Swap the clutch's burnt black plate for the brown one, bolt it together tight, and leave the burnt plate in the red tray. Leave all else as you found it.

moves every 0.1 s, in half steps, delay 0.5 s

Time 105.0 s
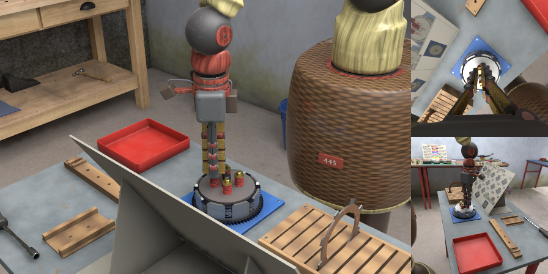C529 R499633453500600500496500600006e546478491

hold
hold
hold
hold
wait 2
R501492503
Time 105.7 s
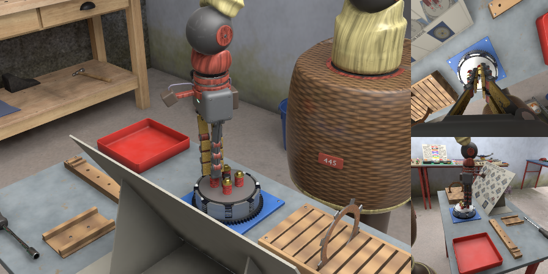C529 R499633453500600500469500595006e546478491

R501484503500504500500
R499484502500540500500
R499490502500586500500
R501496503500614500500
R502496501500620500500
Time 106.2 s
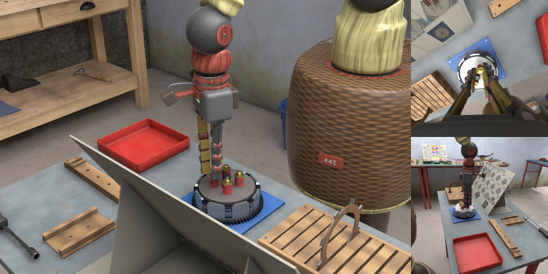C529 R499632453500600500469500595016e546478491

R502496501500622500500
R499496502502622501500
R499498502502622501500
R501498503500622500500
R501498503499622502500
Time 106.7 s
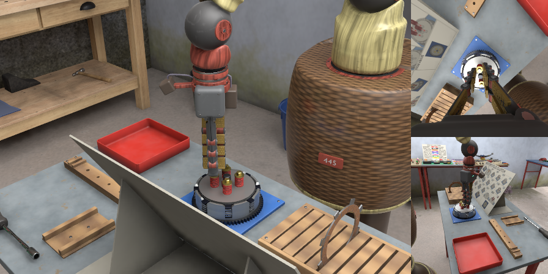C529 R499630453500600500519500598016e547477492

R501496503500620500500
R502496501500620500500
R501496503500622500500
R501498503502622501500
R501498503500622500500
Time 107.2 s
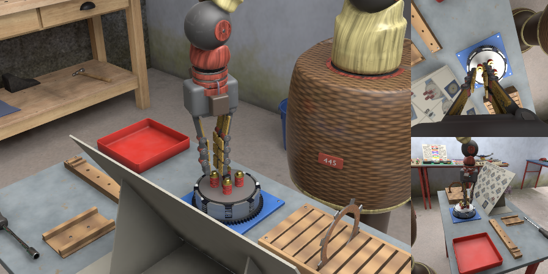C529 R498630453500600500596500528016e547477492

R502498501500622500500
R503496503500622500500
R504496501502622501500
R502496501500622500500
R502498501499620502500
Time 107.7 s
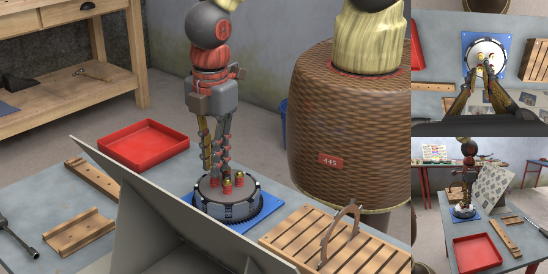C529 R498630453500600500569500428016e547477492

R501498503499620502500
R504496501500622500500
R502496501500622500500
R500504500500622500500
R500514500500618500500
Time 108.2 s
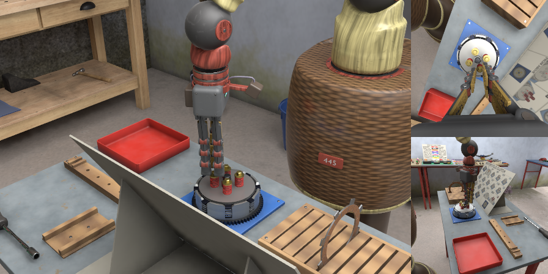C529 R499630453500600500468500405016e547477492

R502512501500582500500
R502504501500536500500
hold
hold
R501500503500498500492
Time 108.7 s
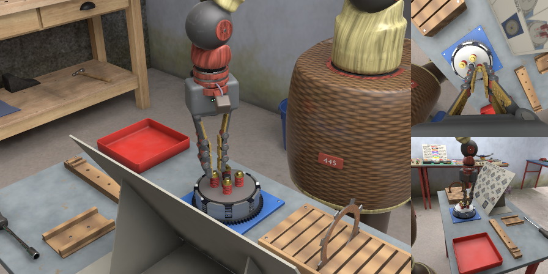C529 R499631453500600500401500484016e547477492

R501500503500498500492
R501500503500500500492
hold
hold
R503500503502498501487
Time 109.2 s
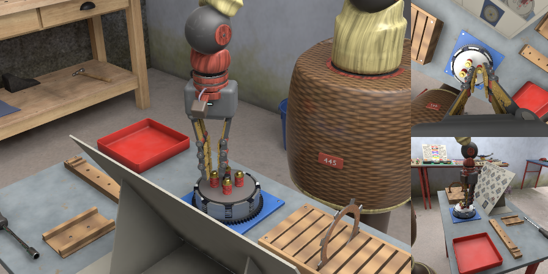C529 R499632453500600500402500522016e546478491

hold
hold
hold
hold
R501498503499496502500
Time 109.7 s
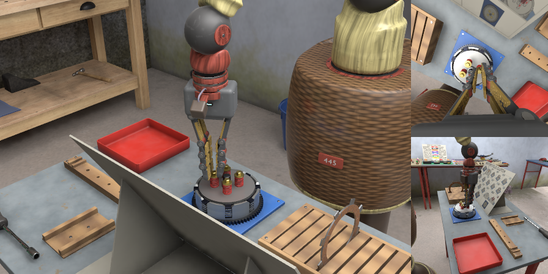C529 R499632453500600500402501522008e546478491

R501498503500462500500
R501498503500418500500
R501498503500392500500
R501498503498386499500
R501498504498386499500
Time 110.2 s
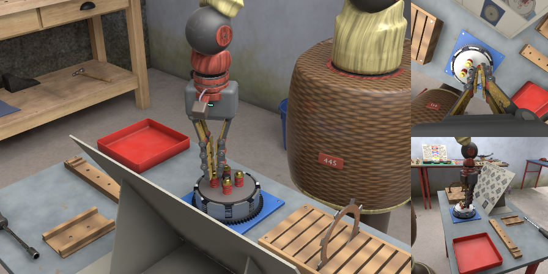C529 R499633453500600500402500522006e546478491

R501498504501386498500
R499498502500386500500
R499498502500386500500
R499498502500386500500
R499498502500386500500
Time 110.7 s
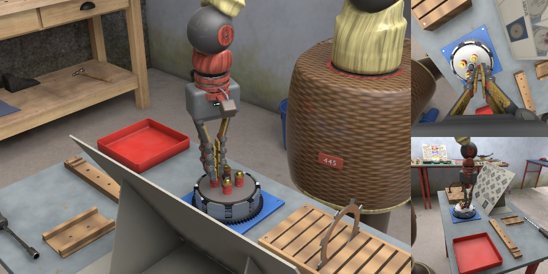C529 R499632453499600500411500455006e547478491

R499498502500386500500
R499498502500386500500
R499498502500386500500
R499498502501386498500
R500498500501386498500
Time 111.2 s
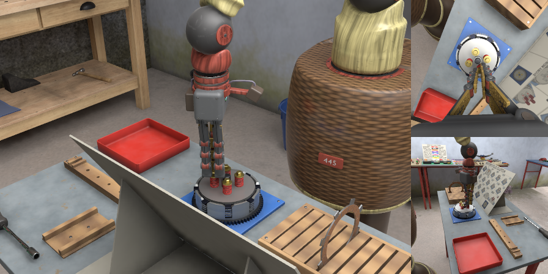C529 R499632453500600500492500400006e546478492

R500498500500384500500
R502498501500384500500
R502498501500386500500
R502498501500386500500
R502498501500386500500
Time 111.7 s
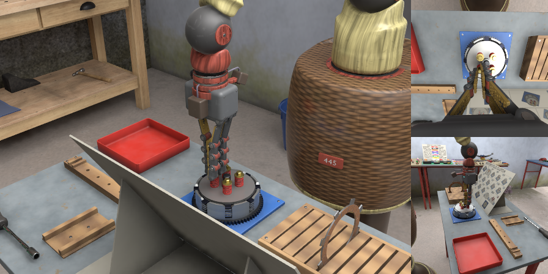C529 R498632453500600500581500441006e546478492

R502498501500386500500
R502498501500386500500
R501498503500386500500
R501498503500388500500
R501496503500422500500
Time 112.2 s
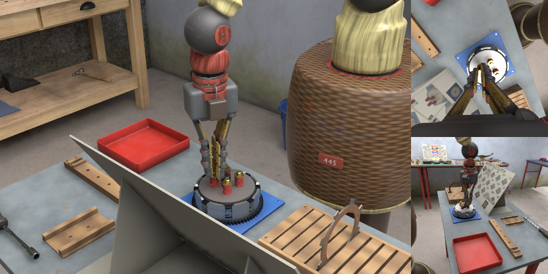C529 R498632453500600500592500539006e546478491

R502492501500466500500
Re495494496
R501492503
R501496503
hold
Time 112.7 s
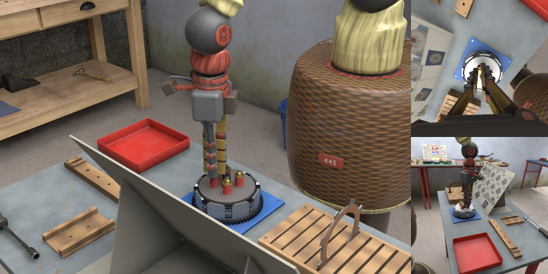C529 R498632453500600500515500599006e546478491

hold
hold
hold
R502496501
hold
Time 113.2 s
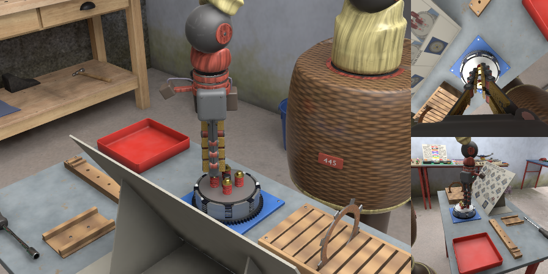C529 R499632453500600500500500600006e547477491

hold
R501484503
R499472502
R496462501
R489464503500506500500
R463476503500542500500
R437494505500584500500
R418506505500606500500
R416508506500608500500
R418506507499608502500
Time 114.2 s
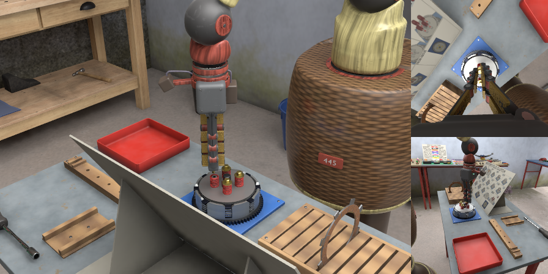C529 R498627453500600500500500600006e549475493

R420504507501608503500
R420504505501608503500
R422506506501610503500
R429508504501610503500
R440508503501608503500
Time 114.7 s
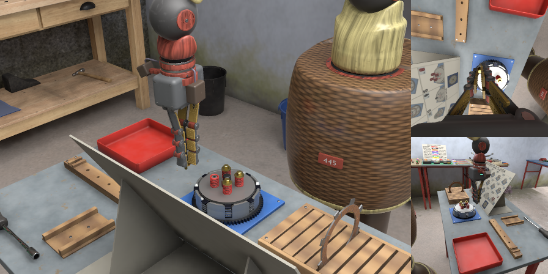C529 R482626453501600500564499577006e540478493

R461516504501608503500
R478524503499602502500
R491530501499566502500
R497530501499526502500
R504528501
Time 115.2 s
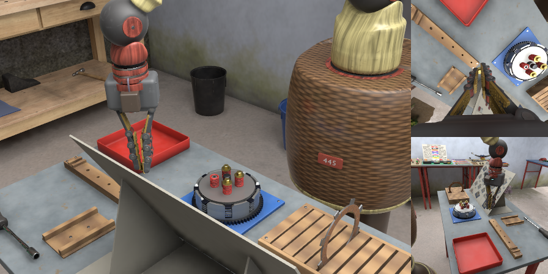C529 R461628455501600500599499490006e528486492

R504522501
hold
R502500501
hold
hold
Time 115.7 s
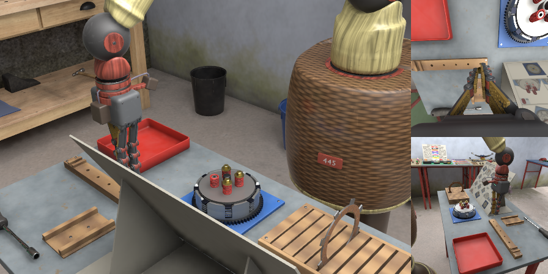C529 R454635455500600500571500429006e522493491

hold
hold
R504496499
hold
R504496499
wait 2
R504508501
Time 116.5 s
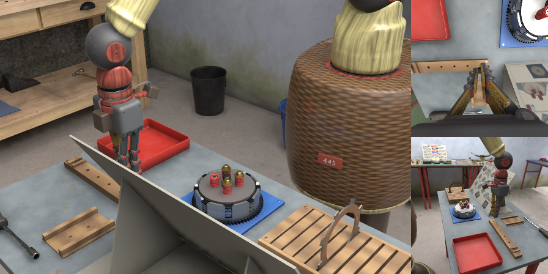C529 R454639455500600500571500429006e520495490

R504518501
R504522501
R502516501
R504510501
R504506501
hold
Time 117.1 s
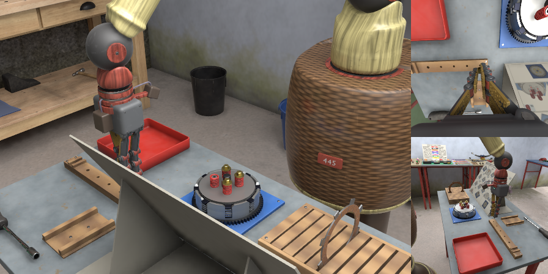C529 R455639455500600500571500429006e520495490

hold
R504496501
R505496504
R503496503
R499496502
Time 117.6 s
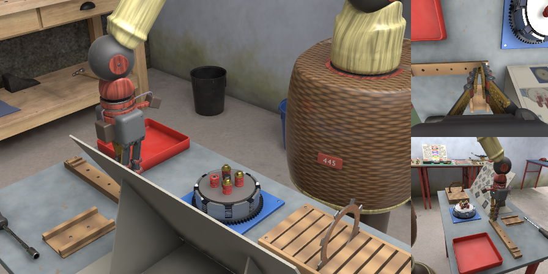C529 R455644455500600500571500429006e519498489

R498496499
R499496497
R501498496
R506498496
R509498499
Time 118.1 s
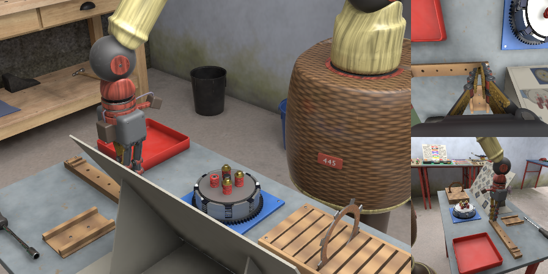C529 R455644456500600500571500429006e519498489

hold
R505502504
R501506504
hold
hold
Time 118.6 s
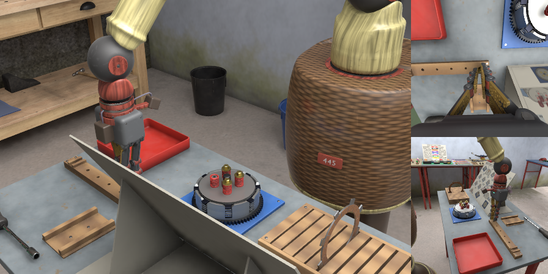C529 R455644455500600500571500430006e518498489

hold
R503502503
R505500504
R505498504
R504498506
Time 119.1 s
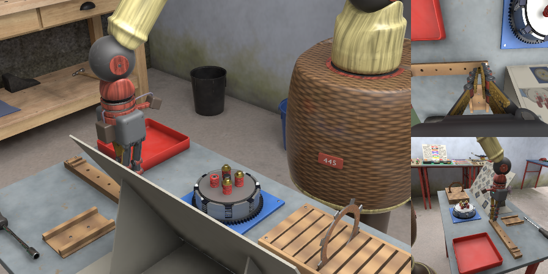C529 R455644455500600499571500429006e518498489

hold
R499494502
R497496501
R496496499
R497496497
R499496496
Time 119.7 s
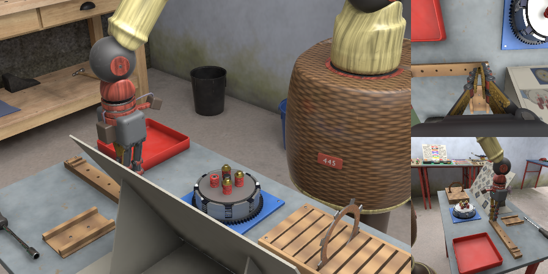C529 R455645455500600500571500429006e519498489

R501496496
R504496495
R505496497
R506494500
R504496501
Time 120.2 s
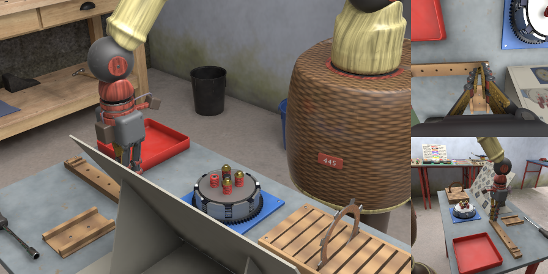C529 R455645455501600500571500429006e518498489

R501496503
hold
hold
hold
R502500501
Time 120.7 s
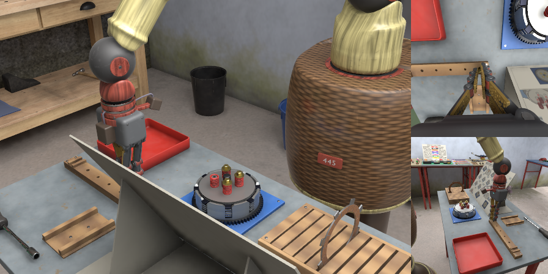C529 R455645455500600500571500430006e519498489

R503506499
R503510499
R503508499
hold
R503498499
hold
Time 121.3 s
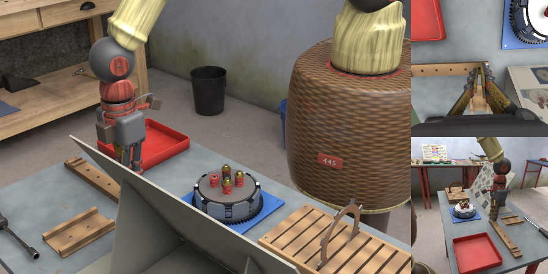C529 R455645455500600500571500429006e518498489

hold
R502496501500500500510
hold
hold
hold
hold
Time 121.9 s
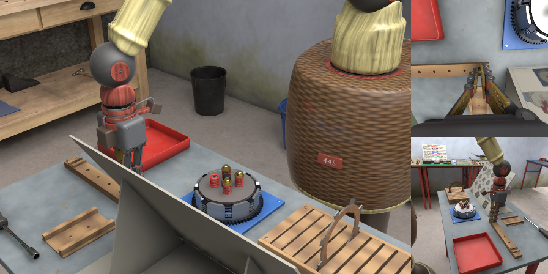C529 R455647455500600500571500429006e518500488

hold
hold
hold
R504488501
R504472501
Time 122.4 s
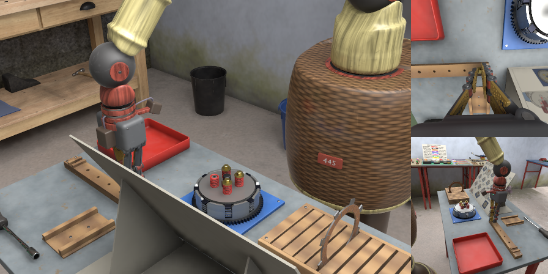C529 R455647455500600500571500430014e517500488

R506448500499526502500
R513428498500570500500
R535426495500602500500
R566446490500614500500
R593468486502616501500
R600478482500616500500
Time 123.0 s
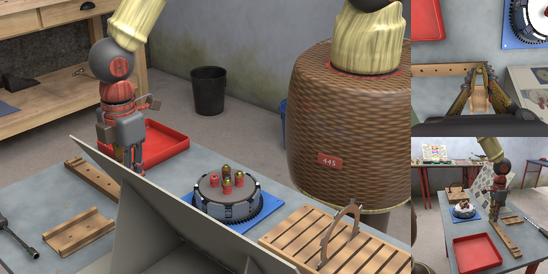C529 R455644455500600500570500429016e518498489

R602482485501614498500
R597484486501612498500
R597484486501612498500
R595484485500612500500
R591486486500612500500
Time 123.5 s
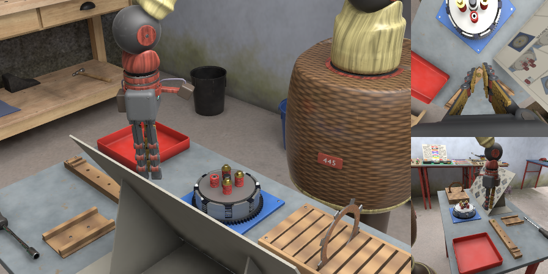C529 R470631453499600500485500401016e530486491

R580492488498614499500
R560502490498598499500
R533518496501556498500
R511530499501518498500
R499528502
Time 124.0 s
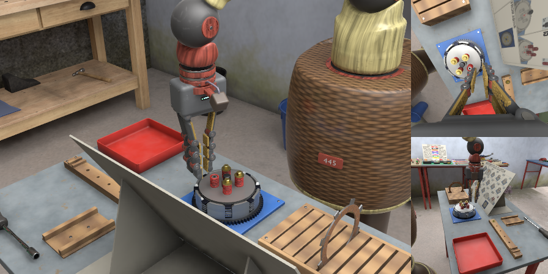C529 R495627448499600500408499460016e546477491

R499516502498500499500
hold
hold
hold
hold
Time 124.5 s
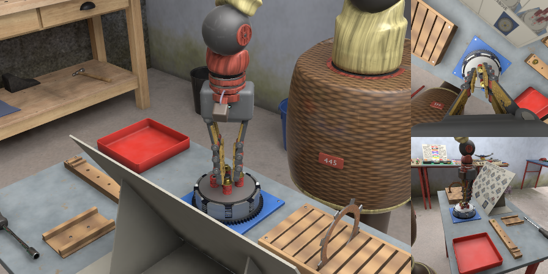C529 R505631446500600501401499514016e551476489

R499500502500500500484
hold
hold
hold
hold
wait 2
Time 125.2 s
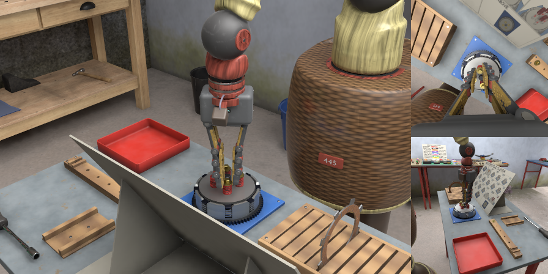C529 R505633447500600500401500514016e550477488

hold
R502496501500482500500
R501496503500436500500
R501496503500396500500
R501496503498378499500
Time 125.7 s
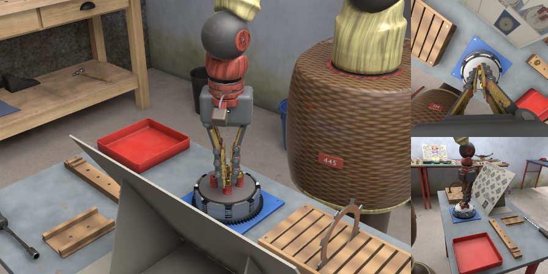C529 R505633447500600500401500514008e549478488

R501496503501376498500
R501496503501376498500
R501496503500376500500
R501496503498376499500
R499496502499376497500
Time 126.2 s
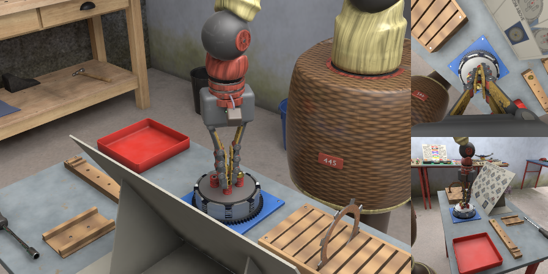C529 R505633447499600500403500474006e550477488

R500496500501376498500
R500496500500376500500
R500496500500376500500
R500496500498376499500
R500496500500376500500
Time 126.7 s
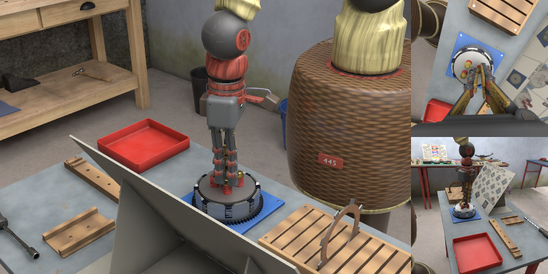C529 R505633447499600500480500402006e550477488

R500496500500376500500
R503496499500376500500
R502496501500376500500
R502496501500376500500
R502496501501376498500
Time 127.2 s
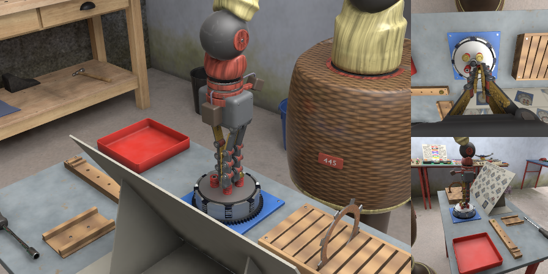C529 R505633447500600500579500439006e549478488

R502496501501376498500
R502496501500376500500
R502496501498376499500
R502496501498376499500
R502496501500376500500
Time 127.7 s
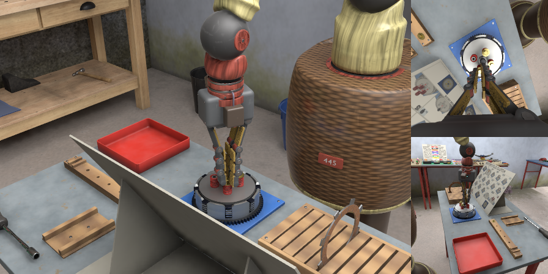C529 R505633447499600500590500544006e549478488

R504498501500394500500
R502498501500440500500
R501496503498480499500
Re489500490
hold
